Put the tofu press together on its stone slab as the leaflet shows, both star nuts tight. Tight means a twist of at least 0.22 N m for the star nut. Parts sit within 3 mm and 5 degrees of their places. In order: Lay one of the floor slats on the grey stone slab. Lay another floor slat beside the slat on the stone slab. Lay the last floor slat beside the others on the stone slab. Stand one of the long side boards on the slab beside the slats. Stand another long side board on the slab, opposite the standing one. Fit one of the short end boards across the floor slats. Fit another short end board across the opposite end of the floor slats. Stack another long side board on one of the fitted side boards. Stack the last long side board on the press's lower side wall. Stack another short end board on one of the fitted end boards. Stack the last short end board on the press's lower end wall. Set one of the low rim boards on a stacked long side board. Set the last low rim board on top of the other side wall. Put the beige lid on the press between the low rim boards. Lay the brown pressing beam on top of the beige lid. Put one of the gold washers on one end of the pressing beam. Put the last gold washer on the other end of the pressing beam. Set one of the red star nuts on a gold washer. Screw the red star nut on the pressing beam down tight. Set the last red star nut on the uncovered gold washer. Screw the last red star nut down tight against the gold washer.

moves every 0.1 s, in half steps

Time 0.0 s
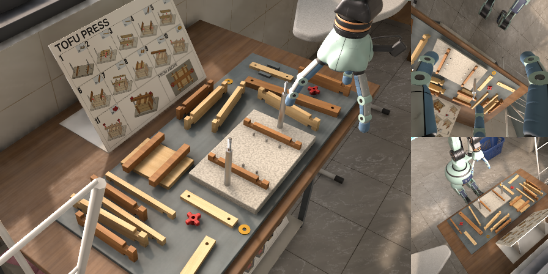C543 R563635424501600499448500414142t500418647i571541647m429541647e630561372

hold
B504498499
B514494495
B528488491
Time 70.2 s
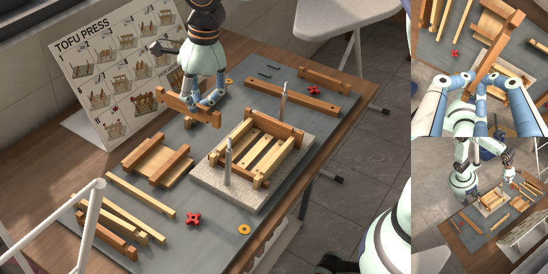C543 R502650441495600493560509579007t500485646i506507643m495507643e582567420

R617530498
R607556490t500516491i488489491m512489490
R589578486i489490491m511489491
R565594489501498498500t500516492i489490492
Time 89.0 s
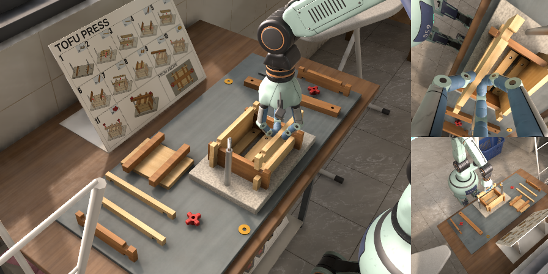C543 R545677449510599492421513559007t500485646i506508642m494508642e597563416

R501508503503498499500
hold
hold
R503506499505500504500
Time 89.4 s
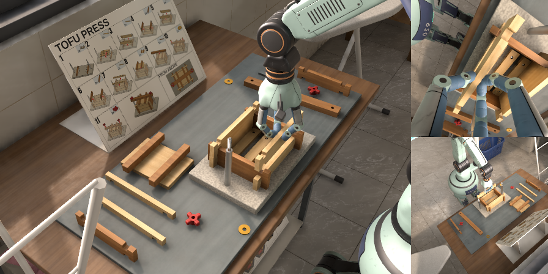C543 R545678449510599493420512559007t500485645i506508642m494508642e596563417

R503510497506500506500
R503506497504500506500t500517491
hold
hold
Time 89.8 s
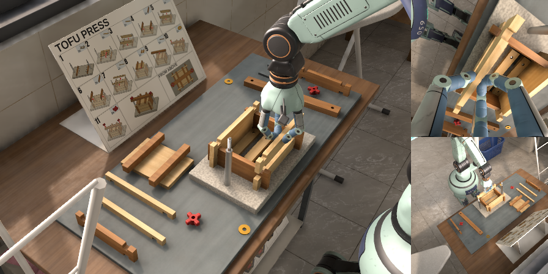C543 R545679448506600496420507559007t500485646i506508642m494508642e598562415

hold
R499502502t500516491
R499506502498500499500
R500508500
R500508500
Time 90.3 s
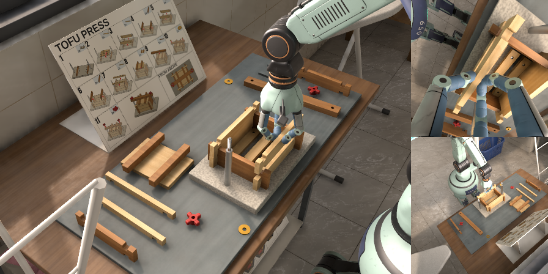C543 R545680449507600495420508560007t500485645i506508642m494508642e597562416

R500508500
R500508500
R500510500t500517491
R500510500
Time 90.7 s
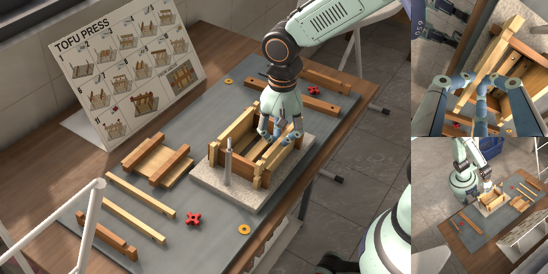C543 R545682449507600495420508559007t500485646i506508642m494508642e596563417

R500510500
R500510500
R500510500
R500508500
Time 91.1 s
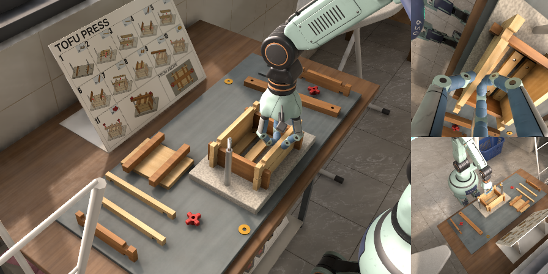C543 R545685449507600495420508559007t500485646i506508642m494508642e594563418

hold
R500502500
hold
Ri487488490
R500500500m512488490
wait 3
Rt500515492i489490491m511490491
Rt500506497i495496497m505496497
R500502500t500499500i501500500m499500500
Rt500497500i503501500m497501500
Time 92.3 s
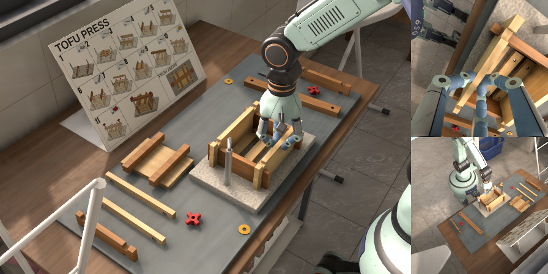C543 R545685449507600495420508559010t500483646i507508643m493508643e594563418

Rt500496500i505502500m495502500
Rt500494500i508503502m492503502
Ri509503503m491503503
Ri508502503m492502503
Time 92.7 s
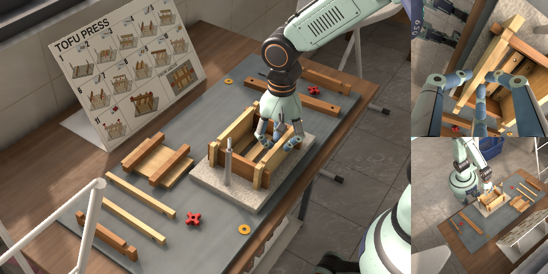C543 R545685449507600495420508559024t500477646i515511645m485511645e594563418

Ri506501502m494501502
R502482501500502500500
R505460504500506500500t500500501m498500501
R526450524500516500500
